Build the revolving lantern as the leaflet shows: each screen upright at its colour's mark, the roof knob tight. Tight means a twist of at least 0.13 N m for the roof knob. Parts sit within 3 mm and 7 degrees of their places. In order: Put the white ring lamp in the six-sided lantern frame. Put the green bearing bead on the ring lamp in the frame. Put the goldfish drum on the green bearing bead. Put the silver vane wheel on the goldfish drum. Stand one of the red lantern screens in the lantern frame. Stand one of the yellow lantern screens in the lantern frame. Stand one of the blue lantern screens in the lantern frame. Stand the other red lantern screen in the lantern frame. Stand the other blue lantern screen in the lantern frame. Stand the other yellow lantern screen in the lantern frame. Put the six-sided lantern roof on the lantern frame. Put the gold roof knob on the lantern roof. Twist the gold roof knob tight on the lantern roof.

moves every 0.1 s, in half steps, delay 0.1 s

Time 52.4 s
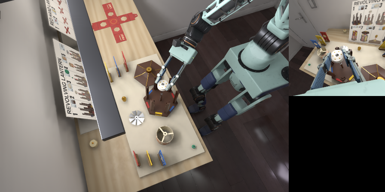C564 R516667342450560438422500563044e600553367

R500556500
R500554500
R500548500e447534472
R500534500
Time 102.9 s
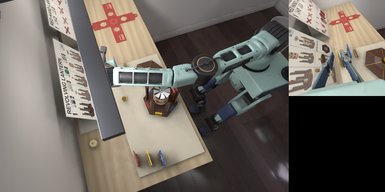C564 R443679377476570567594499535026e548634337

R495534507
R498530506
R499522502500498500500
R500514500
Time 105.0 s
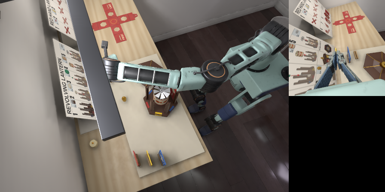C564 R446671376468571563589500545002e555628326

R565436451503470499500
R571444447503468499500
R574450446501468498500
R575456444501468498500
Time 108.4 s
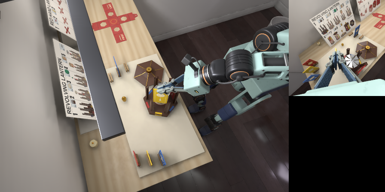C564 R512649325431572511516500599002e647583310

hold
R500500500
hold
R500504500
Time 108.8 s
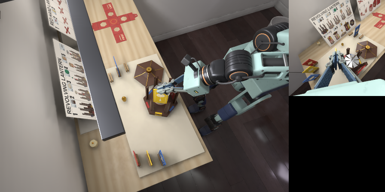C564 R512649325431572511516500599002e646583310

R500514500501500503500
R500526500
R501534498
R502538501
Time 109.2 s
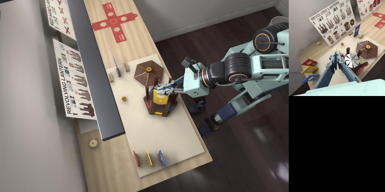C564 R512652324430571511516500599002e646584309

R502540501
R500544500
R500550500
R501554498
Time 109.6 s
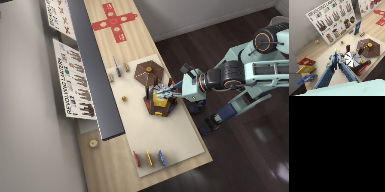C564 R512661325430571511516500599002e644584309

R500556500e472488504
R499554502501500498500e465486505
R499550502e465482507
R500546500
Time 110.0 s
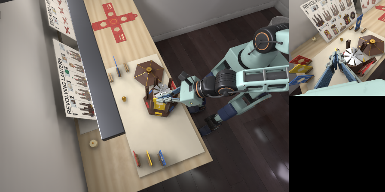C564 R513673324430571512516499599002e639582309

R500530500
R499518502
R499508502
R499504502500500500510
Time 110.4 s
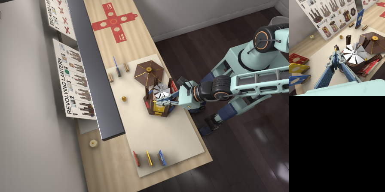C564 R512680324430571511516499599002e633579310

R499502502500500500507
R500500500
hold
hold
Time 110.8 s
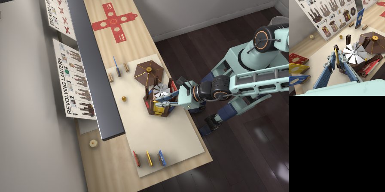C564 R512680325430571511516500599013e632578311

hold
R500482500
R497462501
R491450507500506500500
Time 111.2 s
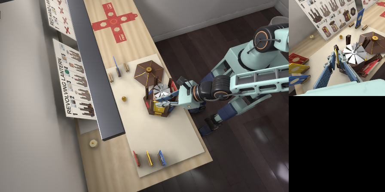C564 R512679325430571511516500599013e633579310

R478446521501514503500
R457450541500524504500
R438462561500532504504
R430478571502534505500
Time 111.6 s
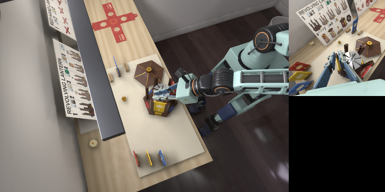C564 R507668329431570519526500597013e638590303

R430486571502536505507
R433490568502536505500
R434496566504536506500
R434500566503536508500
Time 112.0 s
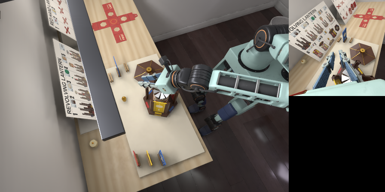C564 R492664345437568538551500586020e621606294

R437504565502534505505
R439506564502534505500
R436508567504536506500
R434514566505536504500
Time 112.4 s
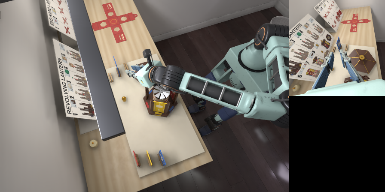C564 R478665359447564555572500569025e599622294

R433518568503534503500
R433524570503532503500
R435532571503530503500
R445538560503522503500
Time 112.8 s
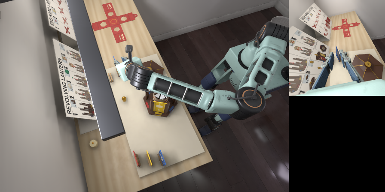C564 R464669374463562570588500547025e575634306

R462538545503514503500
R480528522
R490518509
R497508501
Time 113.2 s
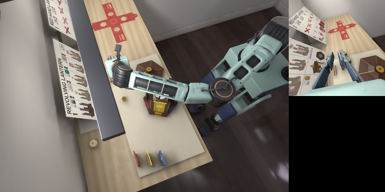C564 R455677385472559575594500535025e561641317

R500504500
R500502500
hold
hold
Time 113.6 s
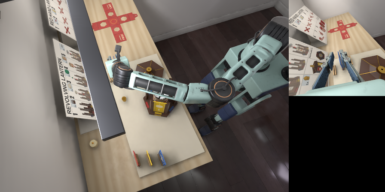C564 R455678385471560575593501536025e561641317

hold
R498512506
R497526512499500497500
R497534514
R498534510
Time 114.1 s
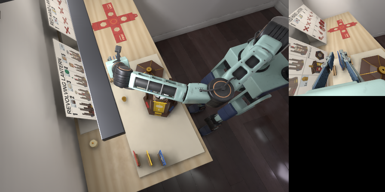C564 R454681386471560575593500536025e561642318

R500526504
R501516503
R500508500
R500504500
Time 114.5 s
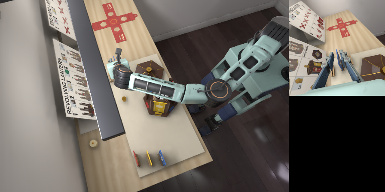C564 R454687388472560575593500536025e560645319

hold
R500500500500500500475
hold
hold
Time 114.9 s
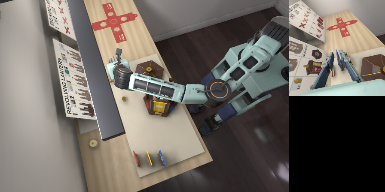C564 R454687388472560575593500536025e560645319

hold
hold
hold
hold
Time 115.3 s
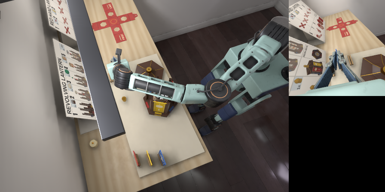C564 R454687388472560575593500536002e560645319

hold
R500482500
R500462500500498500500
R503450497498488499500
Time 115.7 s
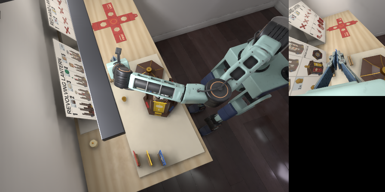C564 R454684388471560575593500536002e560645319

R505448493498476499500
R513450490496468498500
R519456486495466496500
R521464485493466495500
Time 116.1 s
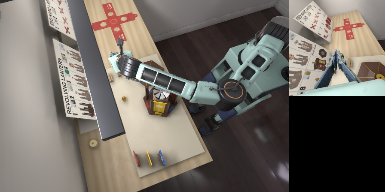C564 R456674386459563566585500553002e567635312

R523470486494466493500
R523474486493466491500
R524474484491466490500
R524478484491468490500
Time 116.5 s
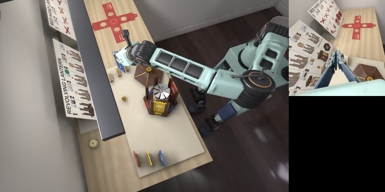C564 R461667382446568550568499573002e576615308

R525480482493466491500e530388538
R524480484494466489500
R526480485494466489500
R525482482496466490500
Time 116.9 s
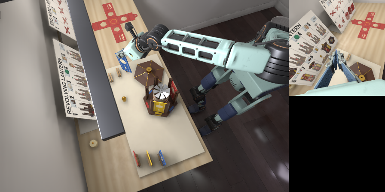C564 R466662378441574532547500588002e583592316

R525482482497464492500
R526482483498464495500
R526484483497464497500
R527484481499462497500
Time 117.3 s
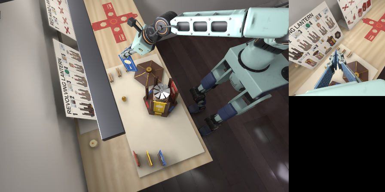C564 R472658374438578514522500598002e589574329

R525484480500464500500
R526484478500464504500
R527486481500464506500
R527484481497464507500
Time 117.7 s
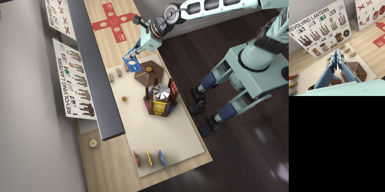C564 R477654370435576497494500600002e596561345

R527484481496464509500
R528486479497464512500
R528486479497464512500
R529484477495464511500
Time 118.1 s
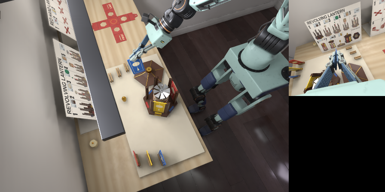C564 R484651365433571478468500595002e601554361

R531484476494464510500
R533486477494464510500
R534486475494464509500
R535486473495464507500
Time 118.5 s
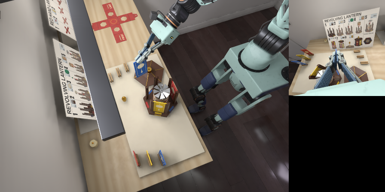C564 R491647361436564457444500583002e604552368

R539488473496464505500
R541490474497468501500
R539494473498476499500
R528500479498486499500
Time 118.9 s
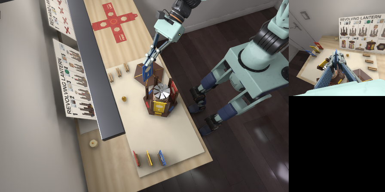C564 R499645355447561441426500567002e604552370

R516504487
R506506496
hold
hold
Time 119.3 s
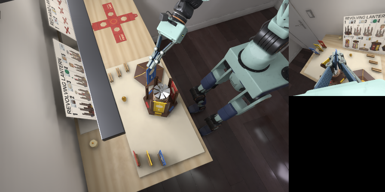C564 R502645352449560439423501564002e605551371

R500502500
hold
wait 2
R499502497
R499506493
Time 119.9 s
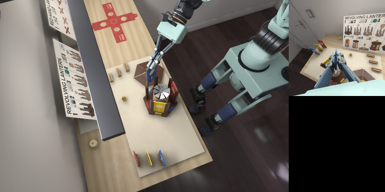C564 R502646352449560439423501564002e605551371

R499506493
R499506497
R499508502
R499510502
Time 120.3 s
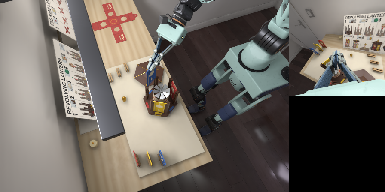C564 R502647351449561439423501564002e604552370

R500508500
R500506500
R500504500
hold
